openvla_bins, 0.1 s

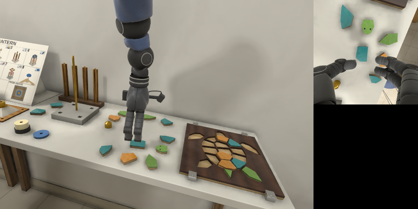R -74 101 629, -10 91 39, -5 39 -92, 45, tips 0 -35 159, 15 33 161, -15 33 160. Base. Camera 409, 11 -91 -39

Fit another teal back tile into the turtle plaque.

106 125 129 129 128 128 75 128 128 128 128 128 128 128 128 128 128 128 128
